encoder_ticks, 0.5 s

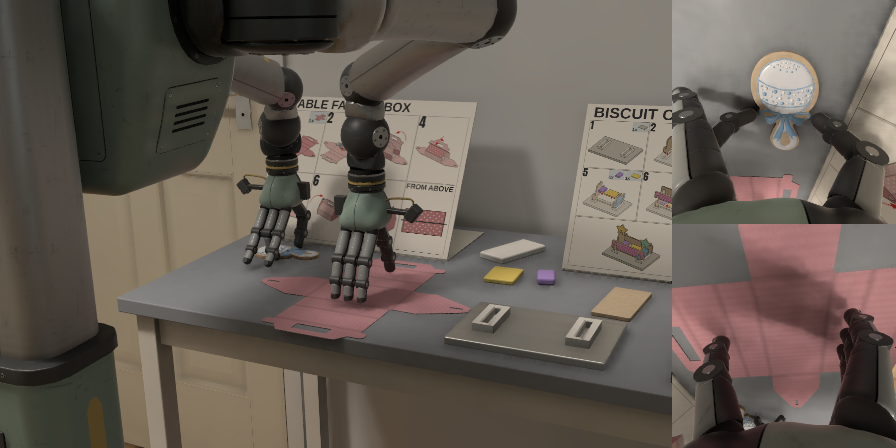R joints 87 20 -113 85 -66 -1 -22, 543 -110 789, -1 0 -100, -100 6 1, 126, tips 0 -75 145, 23 74 147, 0 74 147, -23 74 147. L joints 85 -1 -131 37 -58 27 -46, 677 118 773, 0 0 -100, 100 -6 0, 61, tips 0 40 138, 23 -98 134, 0 -39 140, -23 -99 133. Torso joints 730. Base. Camera -686 -665 1261, 86 43 -27, 44 -90 -4
3040,2278,763,3014,1295,2042,1801,126,0,-75,145,23,74,147,0,74,147,-23,74,147,3013,2041,563,2472,1387,2358,1529,61,0,40,138,23,-98,134,0,-39,140,-23,-99,133,730,0,0,2048

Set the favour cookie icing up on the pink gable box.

3023,2272,756,2995,1310,2034,1790,126,0,-75,145,23,74,147,0,74,147,-23,74,147,3004,2035,557,2457,1392,2362,1527,62,0,41,138,23,-102,129,0,-39,140,-23,-103,129,730,0,0,2048
